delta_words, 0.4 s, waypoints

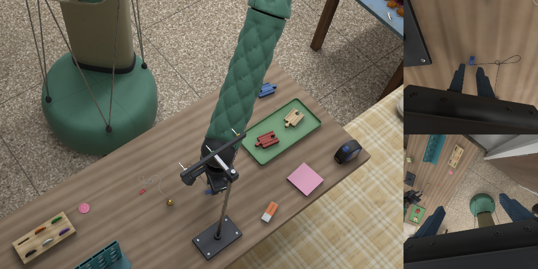R -408 733 586, 0 100 0, -99 0 13, 110. L 101 1280 593, 0 100 0, -32 0 95, 24. Camera 1312, 5 86 51, 100 -5 0

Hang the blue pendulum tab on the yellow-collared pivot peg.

R away 1 L right 1 down 18 tipaway 0
